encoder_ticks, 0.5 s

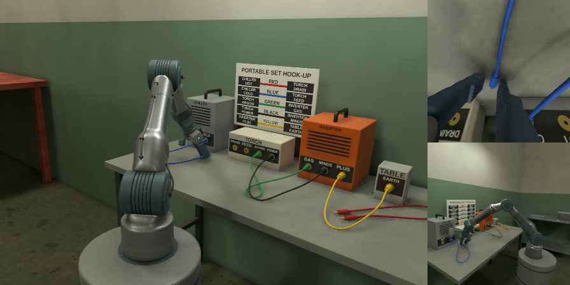R joints -25 38 88 -39 37 86, 706 209 876, 48 -19 -85, 51 85 10, 28. Torso joints 62. Base. Camera -656 -577 1405, 84 45 -29, 48 -88 2
1766,2486,3049,1607,2470,3023,28,62,0,0,2048

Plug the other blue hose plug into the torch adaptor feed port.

1767,2495,3048,1598,2461,3032,0,62,0,0,2048
